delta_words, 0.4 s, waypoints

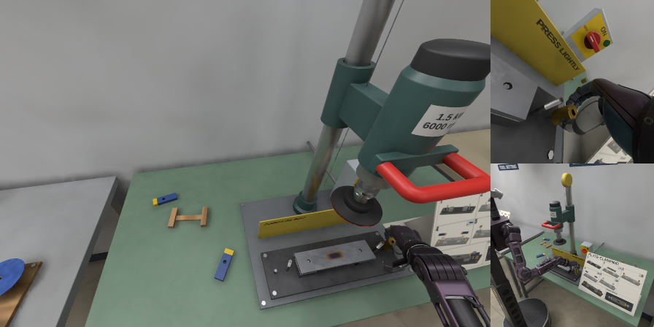R 452 595 270, 27 95 18, 13 -22 97, 23, tips 13 21 104, 20 55 105, 5 57 105, -9 36 47, -18 35 43. Base. Camera 668, 0 69 73, 100 0 0

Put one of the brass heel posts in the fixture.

R down 7 away 2 tipnear 3 close 14t501518495i499492498m500491497r500499500l501499500 B500500500
